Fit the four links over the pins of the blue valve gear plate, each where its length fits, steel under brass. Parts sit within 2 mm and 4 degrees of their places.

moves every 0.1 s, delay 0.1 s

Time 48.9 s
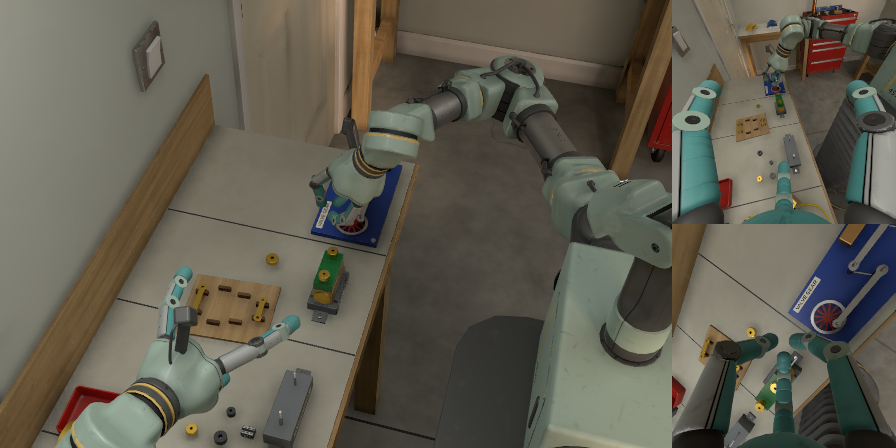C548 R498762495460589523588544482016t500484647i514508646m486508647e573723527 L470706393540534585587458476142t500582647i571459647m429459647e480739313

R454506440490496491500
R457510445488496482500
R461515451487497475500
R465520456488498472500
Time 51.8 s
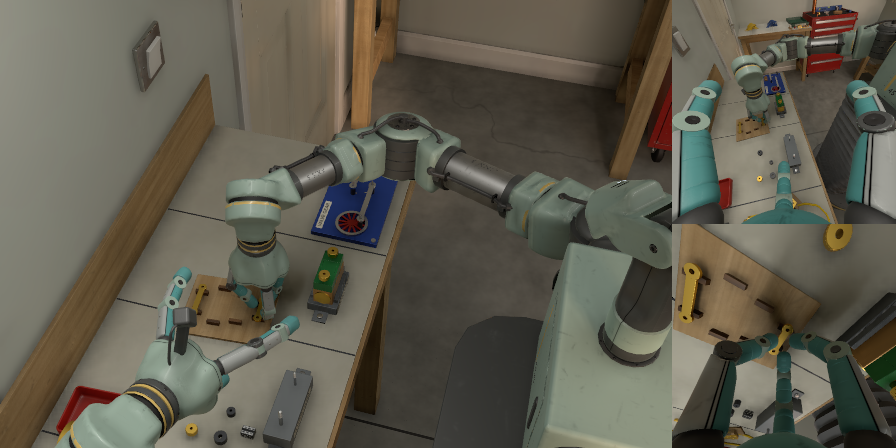C548 R471782460500600500598500482016t500484647i514508646m486508647e529730500 L470706393540534585587457476142t500582647i571459647m429459647e480740313

hold
hold
hold
Rt500505500i496498500m504498500
hold
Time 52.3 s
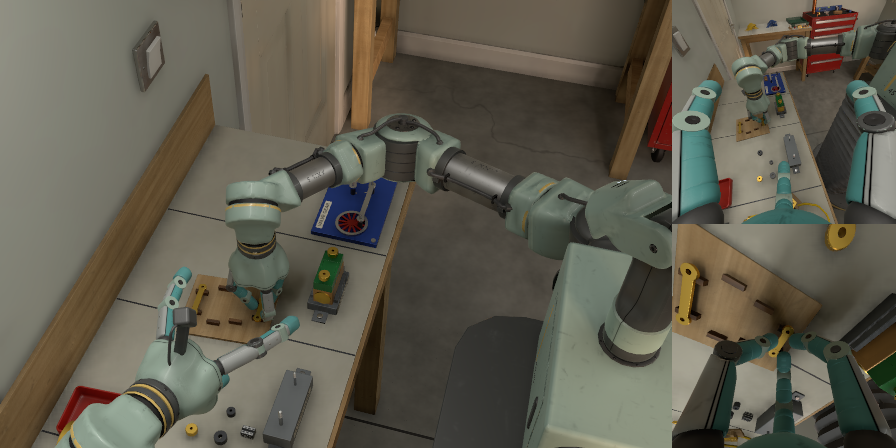C548 R471783460500600500598500482016t500484647i513508646m486508647e529731500 L470706393540534585587457476142t500582647i571459647m429459647e480740313

Rt500505500i496498500m505497500
Rt500505500i496497500m505497500
Rt500505500i496497500m505497500
Rt500506500i495497500m501499500
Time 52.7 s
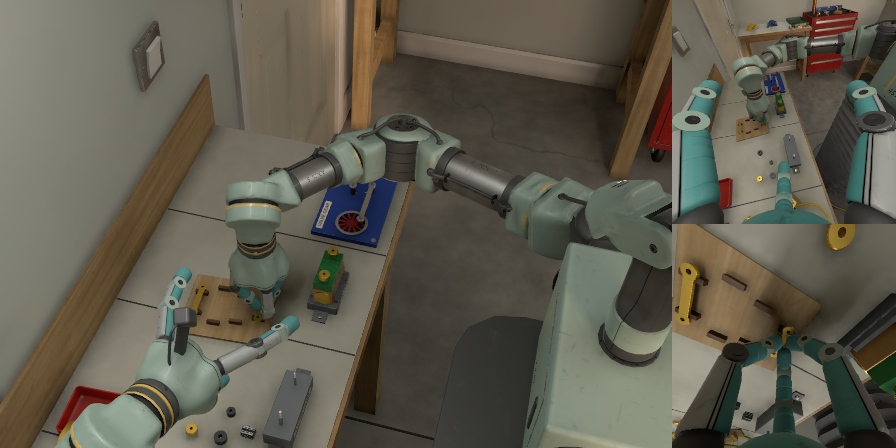C548 R471783460500600500598500482004t500490647i509506647m491505647e529731500 L470706393540534585587457476142t500582647i571459647m429459647e480740313

Rt500503499m502499499
Rt500509495i488493492m512492492
Rt500517488i478487482m523486482
Rt500524483i472482474m530482474
R502495501i473483475m528482475
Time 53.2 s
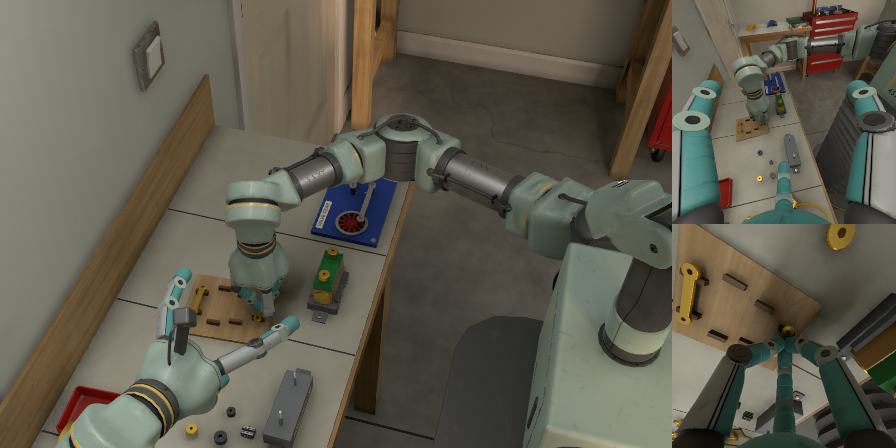C548 R471783460500600500598500482000t500492647i505505647m494505647e529731500 L470706393540534585587457476142t500582647i571459647m429459647e480740313

R502486502
R505475506500502503500
R511464513501504508500
R517461521503508515500
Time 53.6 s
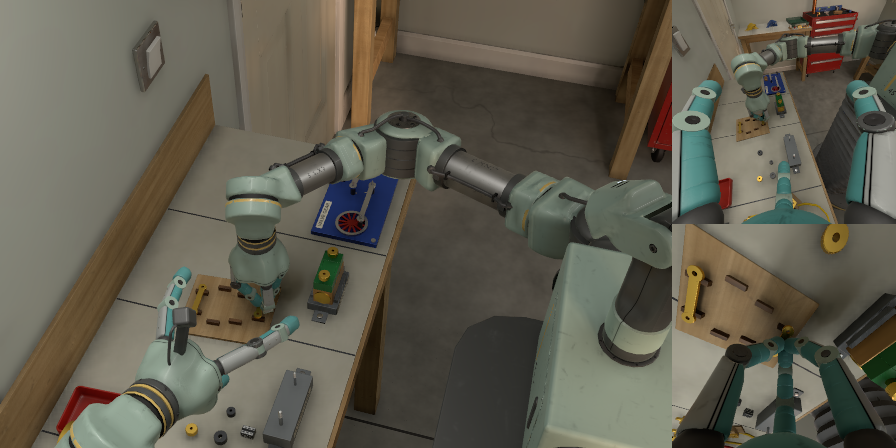C548 R471780460499600500598501481000t500492647i505505646m495505646e529729501 L470706393540534585587457476142t500582647i571459647m429459647e480740313

R523462529504512522500e539497534
R526469535505516526500
R528475538505519528500
R529481540504522526500
